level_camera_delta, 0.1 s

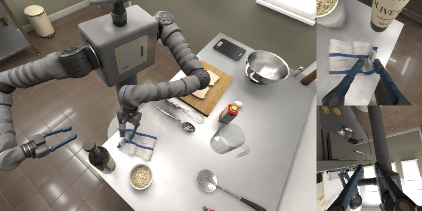R -377 801 311, 69 38 62, -67 0 74, 38. L -94 767 294, -13 94 -30, -92 0 39, 32. Camera 815, 7 85 52, 100 -8 0

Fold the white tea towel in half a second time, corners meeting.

L498484499500500500503
